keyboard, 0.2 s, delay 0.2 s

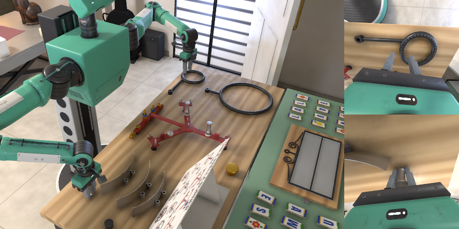R -285 990 760, -1 100 0, -48 0 -88, 24. L 115 916 1583, 0 100 0, 59 0 81, 40. Base. Camera 1006, 2 62 78, 100 -3 0

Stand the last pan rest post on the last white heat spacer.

R> r33 x24
